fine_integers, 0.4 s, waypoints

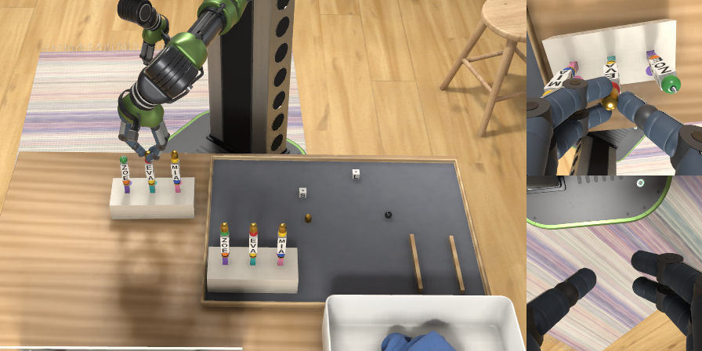R 73 -199 641, 0 -1 -100, 100 0 0, 27, tips 0 -23 145, 12 22 147, -12 22 147. L 602 318 988, 0 0 -100, 46 -89 0, 3, tips 0 10 145, 12 -10 146, -12 -9 147. Base. Camera 1330 1181 2102, -54 -42 -73, -63 78 2
7350,-19862,64062,22137,22222,-40,2736,0,-2286,14549,1152,2161,14671,-1151,2161,14671,60227,31767,98757,-30513,-7397,18,264,0,1028,14496,1152,-1017,14633,-1152,-876,14652,0,0,0

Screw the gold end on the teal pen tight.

7334,-19858,64070,22131,22217,-44,2722,0,-2312,14556,1152,2117,14709,-1151,2117,14709,59991,31705,98765,-31024,5246,57,0,0,334,14241,1152,-381,14384,-1152,-248,14410,5,7,1
